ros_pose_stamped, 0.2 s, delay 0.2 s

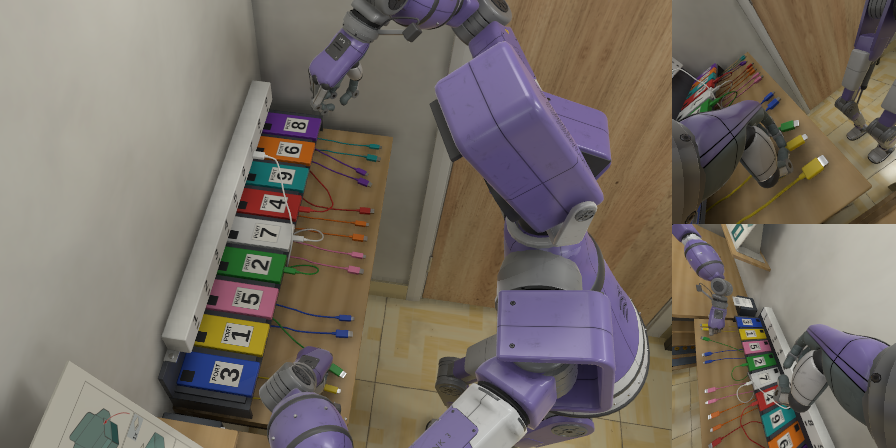R 398 -225 1264, -1 0 -100, 70 71 -1, 4, tips 18 33 107, 18 61 108, 6 44 74, -10 40 66. L 366 141 871, -4 6 -100, 11 99 5, 0, tips 18 -37 106, 19 -52 107, 7 -45 63, -11 -43 56. Base. Camera 256 595 2078, 10 -57 -82, -98 -17 0
right_pose: {position: {x: 0.3984, y: -0.2247, z: 1.2636}, orientation: {x: -0.379, y: -0.925, z: 0.003, w: 0.002}}
right_gripper: {position: 0.0044}
right_thumb: {thumb_x: 0.0175, thumb_y: 0.0331, thumb_z: 0.1067}
right_index: {index_x: 0.0181, index_y: 0.0613, index_z: 0.1078}
right_middle: {middle_x: 0.0065, middle_y: 0.0437, middle_z: 0.0745}
right_ring: {ring_x: -0.0101, ring_y: 0.0400, ring_z: 0.0661}
left_pose: {position: {x: 0.3658, y: 0.1412, z: 0.8715}, orientation: {x: -0.057, y: -0.998, z: -0.028, w: 0.020}}
left_gripper: {position: 0.0000}
left_thumb: {thumb_x: 0.0178, thumb_y: -0.0373, thumb_z: 0.1057}
left_index: {index_x: 0.0191, index_y: -0.0523, index_z: 0.1072}
left_middle: {middle_x: 0.0065, middle_y: -0.0451, middle_z: 0.0634}
left_ring: {ring_x: -0.0107, ring_y: -0.0428, ring_z: 0.0562}
base: {forward: 0.0000, left: 0.0000, turn_left: 0.000}

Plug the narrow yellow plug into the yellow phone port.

right_pose: {position: {x: 0.3985, y: -0.2245, z: 1.2635}, orientation: {x: -0.379, y: -0.925, z: 0.003, w: 0.002}}
right_gripper: {position: 0.0042}
right_thumb: {thumb_x: 0.0175, thumb_y: 0.0329, thumb_z: 0.1067}
right_index: {index_x: 0.0183, index_y: 0.0615, index_z: 0.1075}
right_middle: {middle_x: 0.0064, middle_y: 0.0430, middle_z: 0.0740}
right_ring: {ring_x: -0.0101, ring_y: 0.0400, ring_z: 0.0662}
left_pose: {position: {x: 0.3815, y: 0.1357, z: 0.9173}, orientation: {x: 0.103, y: -0.994, z: -0.026, w: 0.018}}
left_gripper: {position: 0.0003}
left_thumb: {thumb_x: 0.0187, thumb_y: -0.0433, thumb_z: 0.1026}
left_index: {index_x: 0.0201, index_y: -0.0466, index_z: 0.1039}
left_middle: {middle_x: 0.0065, middle_y: -0.0452, middle_z: 0.0633}
left_ring: {ring_x: -0.0108, ring_y: -0.0428, ring_z: 0.0561}
base: {forward: 0.0001, left: 0.0000, turn_left: 0.000}
